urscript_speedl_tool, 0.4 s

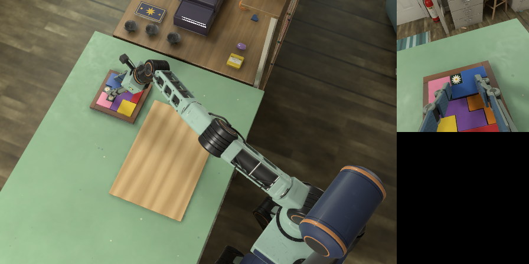R -236 1750 1015, -57 79 23, 36 0 93, 54. Base. Camera 2660, 4 90 43, 100 -4 0

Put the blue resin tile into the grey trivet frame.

speedl(in_tool([-0.002, 0.000, 0.003, 0.00, 0.00, 0.00]), a=5)
rq_move(137)
set_base([0.000, 0.000, 0.000])
